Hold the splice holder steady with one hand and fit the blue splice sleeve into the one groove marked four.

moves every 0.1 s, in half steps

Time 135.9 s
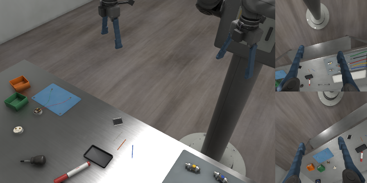C542 R477647494500600500551500414124e554560471 L594639437500600500551500414124e656581381

R500500500500500500460 L500500500500500500460
R501502496500500500460 L497502497500498500460
R502504492500498500460 L491506495499494502460
R505510481501494498500 L480512489501486504460
R508518469501490498460 L469520483502478509460
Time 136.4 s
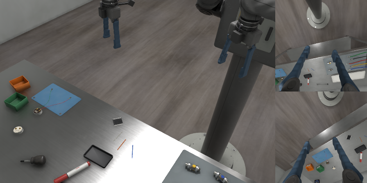C542 R478647492500600500552500415077e555560470 L592640436499600500555501416084e656582381

R510526453499486496460 L453530475503468511460
R514534440499484496460 L438540467504458516460
R518542424499480496476e513522476 L423548456507446519460
R522550409500476494500 L408558448511436522460
R525554399498472493500 L400564442514430524460
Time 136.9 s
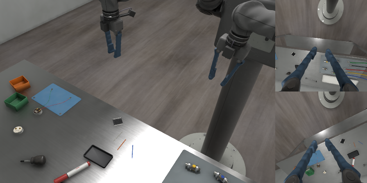C542 R481654480503600500562498422030e557565465 L580648429488599502577510437033e655591378

R526558395496470493500 L394568440516426525467
R527560393496470493500e509534473 L390568439518424526500
R527560391496470493500 L390568439522424527500
R525560391496468493500 L388568439526426526500e485606496
R527558391496468493500 L390568439528426526500e485610502
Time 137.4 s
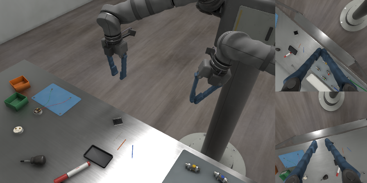C542 R487668455509600500579493439030e559573459 L555663414468595505594532493000e651609376

R527558391496470493500 L390568439531428525500
R527560391494470492500 L389568441533428525500
R527560391494470492500 L390568439537430524500
R527560391494470492500e486550484 L390570439539432525500
R527558391493470494500e483552487 L388568439541432523500
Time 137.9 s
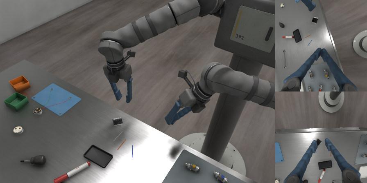C542 R492679435515599500589487457030e558584454 L534676403452587507580541543000e646631379

R525558391491470494500 L388568439543434524500
R525558393491472494500 L390566439546436523500
R524558395491472494500 L392566440548438523500
R524556401493474494500e478586490 L399562444546444521500
R522550411493476494500e477588494 L408558448544450520500
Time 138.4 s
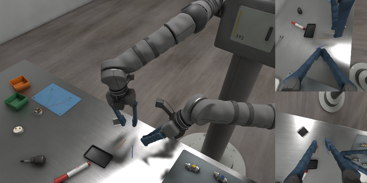C542 R498691412520598500595481477030e553598452 L512690390436576509546528585000e636648390

R518542424493480496500e480584499 L423548456539458517500
R515534438493482496500e476572504 L437540464531464515500
R510526455495488497500e480556507 L453528475524474511500
R506518469496492499500e484540506 L467520483516482509500
R505512481496496499500e491524504 L480510490
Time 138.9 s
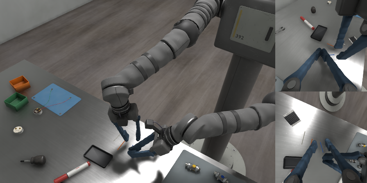C542 R502699399523597499597477490030e548613453 L499698382427567510522509597000e627652401

L489506495503494503500
hold
L498500499
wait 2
R500500500500500500486
R501504498 L500506500
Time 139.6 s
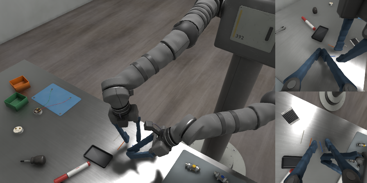C542 R502699398523597498597477490030e548614453 L498699382426567509520509598000e626652402

R499508498 L500510500
R499512498 L500514500
R499512498 L500514500500502500500
R499512496 L500514500
R499512496 L500514500
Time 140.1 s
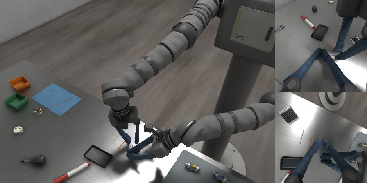C542 R502701398523597498597477490016e546617453 L498701382426567510520509598000e625653403

R501512496500502500500 L500512500
R501512496
R501508496 L500506500
L500504500
L500506500
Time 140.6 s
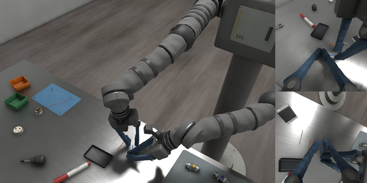C542 R502703397523597498597477489016e545619454 L498703382426567510521509597000e625653404

L500504500
L500506500
L500506500
L500508500
L500500500
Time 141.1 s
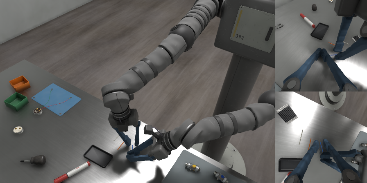C542 R502703397523597498597477489016e545619454 L498703382426567510521509597000e624653404

hold
hold
hold
hold
hold
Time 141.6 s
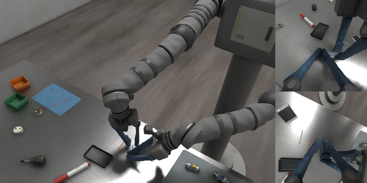C542 R502703397523597498597477489016e545619454 L498703382426567510521509597000e624653404

hold
L501502498
hold
hold
L499504496
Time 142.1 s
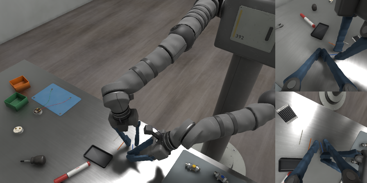C542 R502703397523597498597477489016e545619454 L498703382426567510521509597000e624653404

hold
hold
hold
hold
L500502500
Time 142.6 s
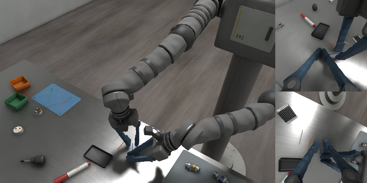C542 R502703397523597498597477489016e545619454 L498704381426567510520509598000e624653404

R500500500500500500496
hold
R500502500500500500484
hold
hold
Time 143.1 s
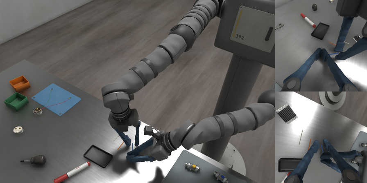C542 R502704397523597498597477489016e545619454 L498704381426567510521509597000e624653404

hold
hold
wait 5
L500500500
L499492496
R500498500 L501484490500500500540
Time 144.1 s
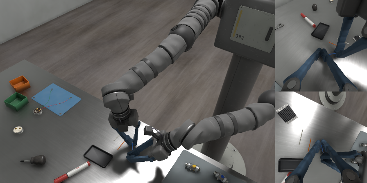C542 R502704397523597498597477489002e545619454 L498703381426567510521509597000e624653404

R497494503 L506480487
R492486508502498501500 L511478489
R482474522504496501500 L521472491501502504500
R470464542504492501500 L527466499502504507500
R460460566506488502500 L530464518504508509500
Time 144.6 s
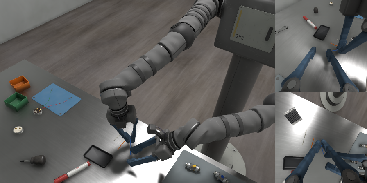C542 R499700400523597500597478491002e545616454 L501698379425565510521509597040e629653400

R452462587508486502500 L527466545505510512500
R447468604512484503500 L516472571505510514500
R445474614512482503500 L507482591505510514500
R448484617512482501500e487464511 L494492606505510514500
R452492611512482501500 L483502616505510514500
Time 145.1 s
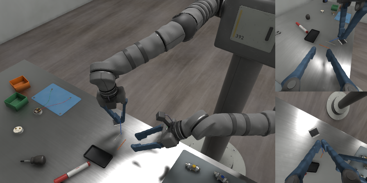C542 R488694421520598508598479501002e545607455 L504693393421558517527508596040e638661397

R463504600512482501500 L471510616505510514500
R473512584512482501500 L460518611504510516500
R488518561512484501500 L454522595505510514500
R498520539510486501500 L455524575505508512500e466526557
R506520518508488500500 L462518548504506509500
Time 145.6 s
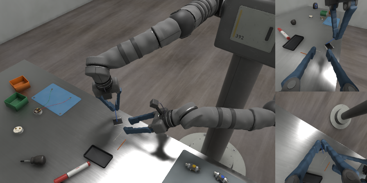C542 R483696437518597518597479511002e544606456 L495696415417550524532509594040e633668407

R507514506 L474516528502504507500
R504508499 L486508513
R502504499500498500500
hold
hold
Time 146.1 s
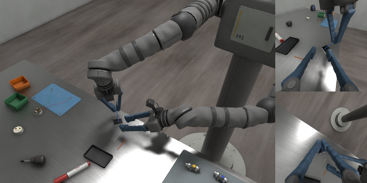C542 R484698438518596521597479514002e545607455 L492698418416547526534509594040e630669411

hold
R501500498 L498502499
R501504496496500499500 L491504504
R502508492492500500500 L481506507
R503514490488500499500 L472508513
R502516486486500498500 L465508513
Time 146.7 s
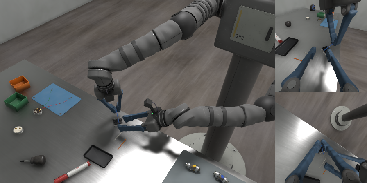C542 R484699437518597518597479515002e545607455 L490699419416547526534509594040e628668413

R501516488486500498500 L470510511
R501512490486500498500 L479508509
R502508494 L490510506
R502508499 L496508501
R500510500498498499500 L498508499
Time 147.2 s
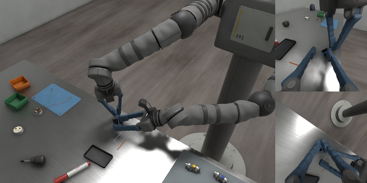C542 R484701435519598509596480517002e544606455 L485701421416547526534509594040e623666417

R499512502 L498506499
R499514502500496500500 L500506500
R499514504500494500500
R499512502500494500500
R499510502500494500500
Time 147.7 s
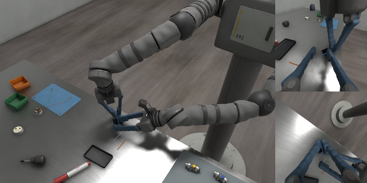C542 R484704436519598509596479520001e544607455 L485701421416547526534509594040e623666417

R498506501
hold
hold
hold
R500500500500500500510
R500500500500500500503
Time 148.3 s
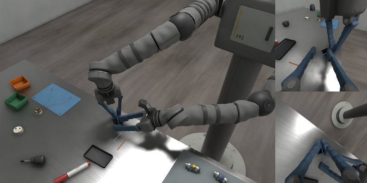C542 R484705436519598510595479522002e543608455 L485701421416547526534508594040e623666417

hold
hold
hold
hold
hold
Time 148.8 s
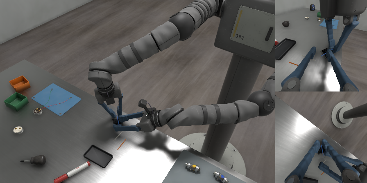C542 R484705436519598510595479522008e543608455 L485701421416547526534508594040e623666417

R500484500
R500470500e501476502
R498470499502506501500
R496482499502514501500
R494492498506528502500
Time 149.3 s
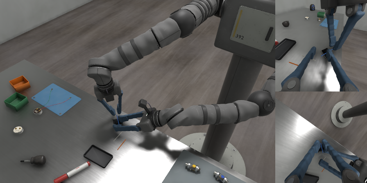C542 R484701436519598510596480517008e544605456 L485701421416547526534508594040e623666417

R491494495508540502500
R488494493510556501500
R486494490512568501500
R487494488514574502500
R488494484516576502500
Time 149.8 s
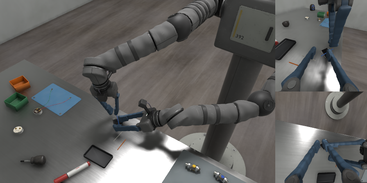C542 R481699434521597509596481478008e541609457 L485701421416547526534508594040e623666417

R492496483516576502500e483522510
R494496482516576502500
R496498482516576502500
R498498483518578503528
R502502484518576503500
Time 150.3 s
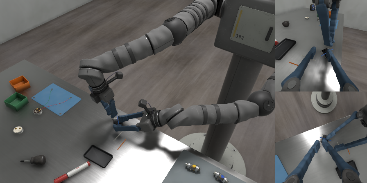C542 R480698431524597508569489429008e538615459 L485701421416547526534508594040e623666417

R506502485516574502500
R509504488514564502500
R513504489512554501500
R515504492510538501500
R516504494506524500500
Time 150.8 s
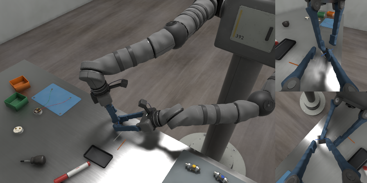C542 R483699428526596507530499404036e539618458 L485701421416547526534508594040e623666417

R515506498
R515506500e515490490
R510504501
R508502502
R504506501
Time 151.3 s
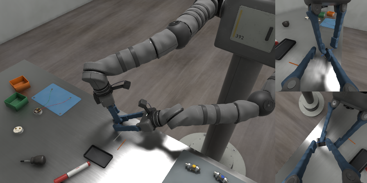C542 R485700428527596507527500404036e542617456 L485701421416547526534508594040e623666417

R502510501
R500514500
R500514500
R500514500
R500514500
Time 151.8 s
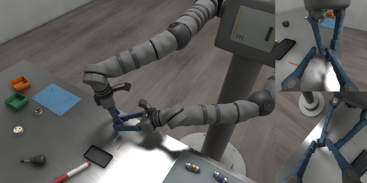C542 R485702428527596507527500404036e542618456 L485701421416547526534508594040e623666417

R498514499
R498512499
R498512499
R500510500
R500510500
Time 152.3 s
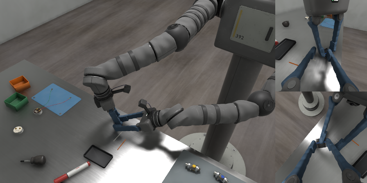C542 R485705428527596507527500404036e541620457 L485701421416547526534508594040e623666417

R500510500
R500510500
hold
hold
R500508500
R500510500
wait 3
R500502500
R499494502 L500504500
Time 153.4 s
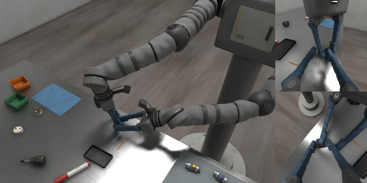C542 R485705428527596507527500404036e541621457 L485701421415547526534508594040e623666417

R499490502 L500498500
R499484502500500500524 L500490500500500500520
R499470504 L504482499
R498456508 L511472497
R499442510 L528460495
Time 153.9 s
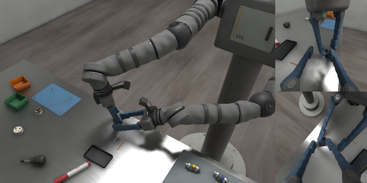C542 R485701429527596507527500404040e542618456 L486699421415547526534508594060e624666415

R501438513 L545450493
R501436513 L562440494
R502438515 L570436492
R501448513e509460498 L564444494
R500462508 L551458495
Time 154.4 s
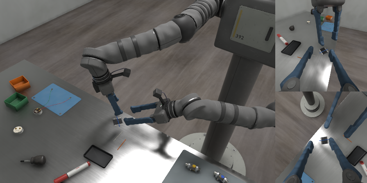C542 R485687431526596507527500404060e545609455 L499686419415547526533509594060e636668405

R501480504 L530474498
hold
R499498502
hold
hold
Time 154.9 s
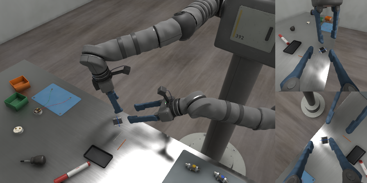C542 R485685432527596507527500404060e545607455 L501684419416547526534509594060e639668402

hold
hold
hold
hold
hold
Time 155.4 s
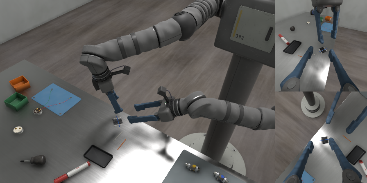C542 R485685432527596507527500404060e545607455 L501684419416547526534508594060e639668402

hold
hold
hold
hold
hold
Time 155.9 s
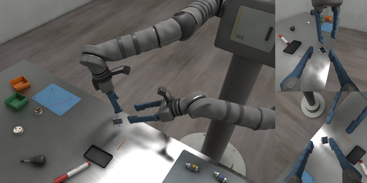C542 R485685432527596507527500404060e545607455 L501684419416547526534508594060e639668402

done
